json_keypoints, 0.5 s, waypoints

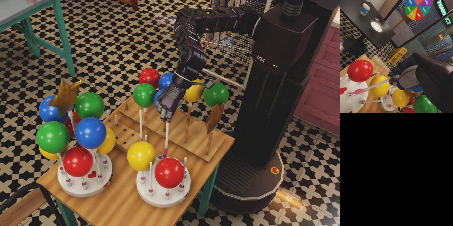R 664 -72 409, 9 -12 -99, 99 12 7, 2, tips 13 31 104, 20 45 106, 6 46 105, -8 34 54, -18 33 49. Base. Camera 1220 364 1204, -53 -41 -74, -65 76 4
{"arm": {"points": [653.3, -57.8, 527.6, 652.8, -73.2, 408.1, 674.3, -70.6, 409.6], "thumb": [13.1, 31.2, 104.4], "index": [20.2, 44.6, 105.9], "middle": [5.5, 46.5, 105.5], "ring": [-8.1, 33.7, 53.9], "little": [-17.8, 33.0, 48.9]}, "base": [0.0, 0.0, 0.000]}

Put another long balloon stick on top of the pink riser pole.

{"arm": {"points": [655.8, -56.0, 523.8, 656.2, -71.3, 404.3, 676.0, -68.9, 405.8], "thumb": [12.6, 33.3, 104.4], "index": [19.9, 43.2, 104.8], "middle": [5.5, 44.3, 104.3], "ring": [-8.2, 33.8, 52.9], "little": [-17.4, 33.0, 48.6]}, "base": [0.1, -0.3, 0.000]}
